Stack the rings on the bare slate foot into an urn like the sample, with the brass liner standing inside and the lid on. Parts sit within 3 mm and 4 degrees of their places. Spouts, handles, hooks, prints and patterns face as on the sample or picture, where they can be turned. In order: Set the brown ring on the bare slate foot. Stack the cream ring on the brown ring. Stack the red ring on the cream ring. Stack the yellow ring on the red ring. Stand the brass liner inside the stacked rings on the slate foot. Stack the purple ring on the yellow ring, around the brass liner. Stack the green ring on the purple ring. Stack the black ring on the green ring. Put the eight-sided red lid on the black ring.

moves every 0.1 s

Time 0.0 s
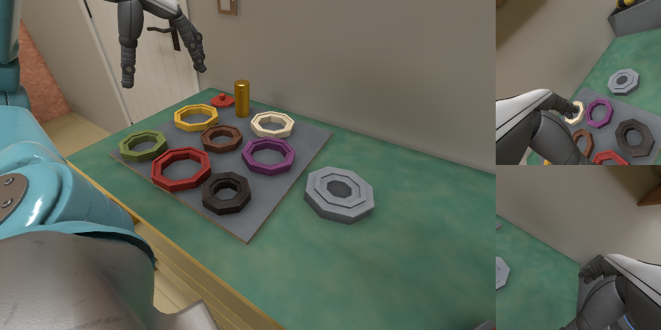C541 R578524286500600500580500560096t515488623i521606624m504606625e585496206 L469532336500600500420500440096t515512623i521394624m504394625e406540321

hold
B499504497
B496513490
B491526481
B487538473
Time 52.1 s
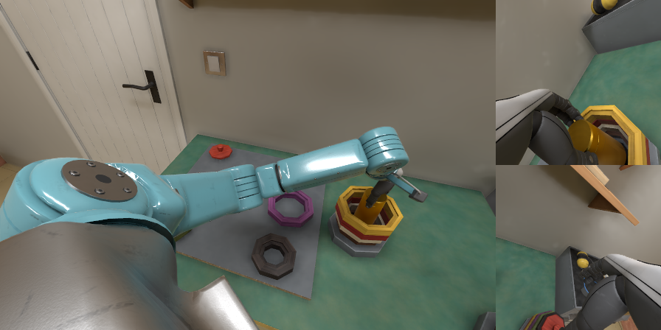C541 R612525279500600500580500560096t515488623i521606624m504606625e602514202 L584612341500600500426500433045t513484624i522425625m504424625e496587325

hold
hold
L499505499501500500500
L499511498502500500500
L500514498502500500500
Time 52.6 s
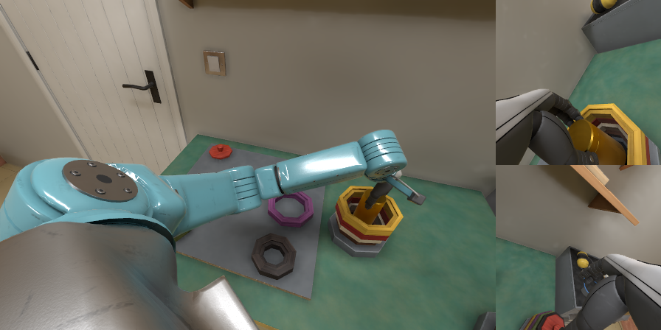C541 R612525279500600500580500560096t515488623i521606624m504606625e602514202 L583614341501600501426501433045t514484624i522425626m504424625e495588324

L500513499502500500500
L500511499
L500509499
L500507500
L500506500
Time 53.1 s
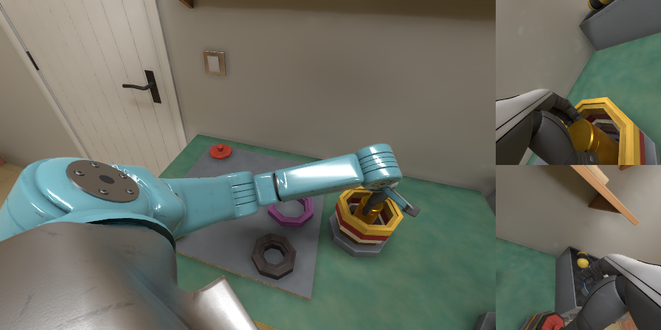C541 R612525279500600500580500560096t515488623i521606624m504606625e602514202 L584620341501600503426502433045t514484624i522425626m504424625e494590323

L500504500
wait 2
Lt502480497i499513498m500508498
L500501499t501493499i500504499m500503499
Lt500501500i500499500m500499500
L500501500t500501500i500499500m500499500
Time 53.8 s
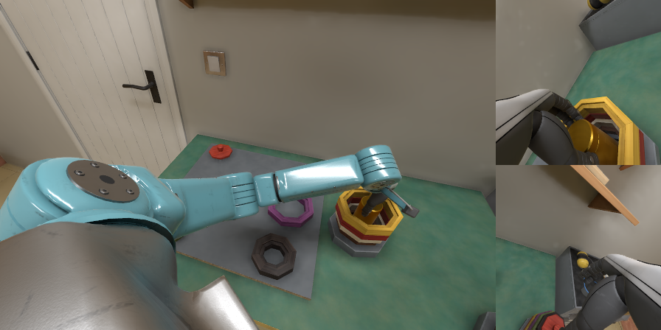C541 R612525279500600500580500560096t515488623i521606624m504606625e603514202 L584620341501600503426502433048t514486624i522424625m504423625e494590323

L499500500t500501500i500498500m500498500
L499499500t500502500i500498500m500498500
L500492500t500505500i500494500m500494500
L498484502t501505500i499493500m500494500
L489479509t501503500i499495500
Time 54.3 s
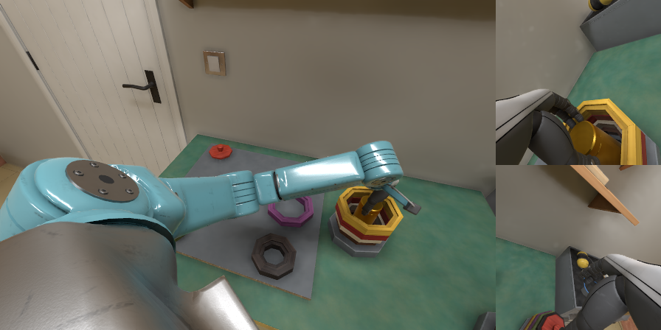C541 R612525279500600500580500560096t515488623i521606624m504606625e602514202 L583617341501600503426502433059t514490624i522417626m504417625e494589324

L478480519e482491516
L467491529500501500500
L459503535499502501500
L457513536499502501500
L459517536499502500500
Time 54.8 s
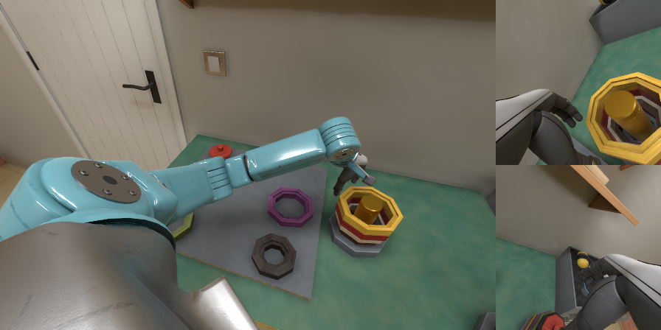C541 R612525279500600500580500560096t515488623i521606624m504606625e603514202 L566615356500600502425501434061t515491624i521415626m504415625e478587332

L461525533499502500500
L465532530499502501500
L472539524
L479541518499501500500
L487534510
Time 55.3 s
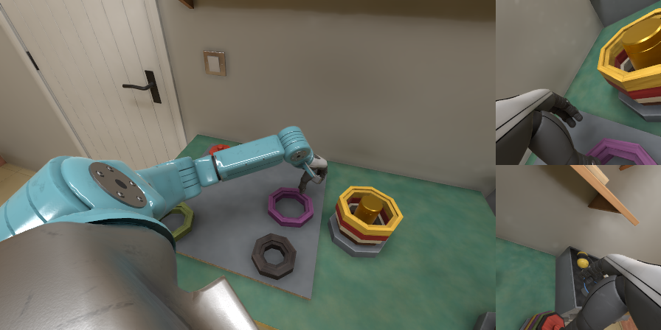C541 R612525279500600500580500560096t515488623i521606624m504606625e603514202 L550632370500600500423500437061t515491624i521415626m504415625e462589332

L493523506
L497512502
hold
hold
L500500500
Lt500496500i500502500m501503500
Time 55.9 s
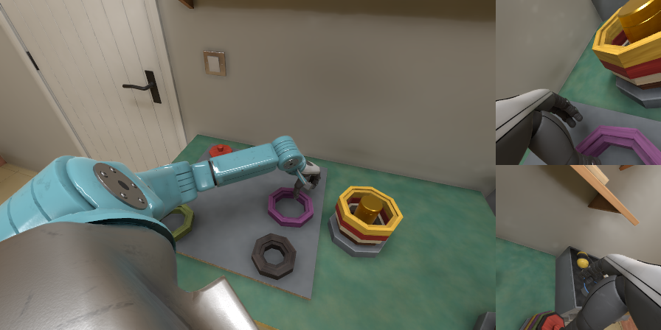C541 R612525279500600500580500560096t515488623i521606624m504606625e603514202 L548638371500600500423500437061t515491624i521415626m504415625e460590331

L500503500t500490500i500508500m501509500
L500506500t500488500i500511500m500511500
L501510500t500497500i500501500m500501500
L501513500t501489499i500506499m500503499
L500514500t500498500i500504500m500503500
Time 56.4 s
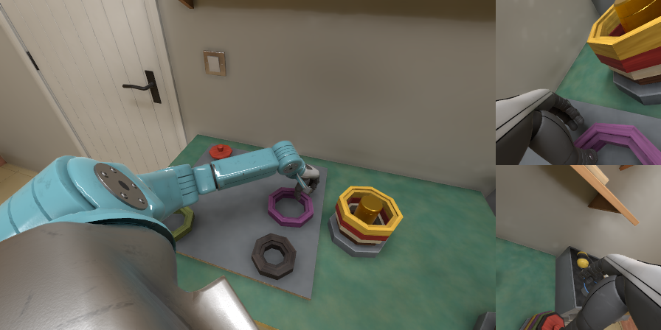C541 R612525279500600500580500560096t515488623i521606624m504606625e602514202 L548643371500600500423500437039t515478624i521425625m504424625e461591330

L499514500t500496499i500506499m500504499
L500511500t501487497i499511498m500507499
L500508500t500501500i500500501m500501500
L500504500i500497501
Lt499508502
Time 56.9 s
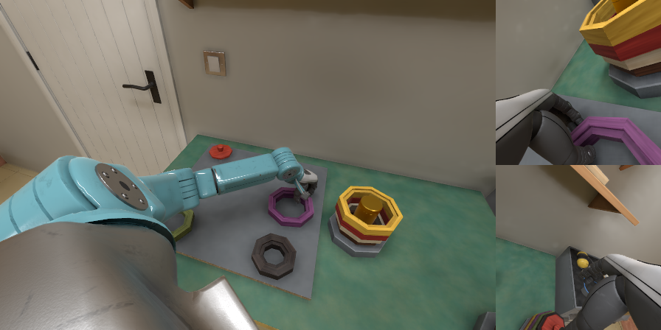C541 R612525279500600500580500560096t515488623i521606624m504606625e602514202 L548647371500600500423500437034t515477624i521428626m504428625e462593329

hold
hold
Lt500494500i500506500m500505500
Lt500488500i500512500m500511500
Lt500487500i500512500m500512500
Lt501495499i500503499m500501500
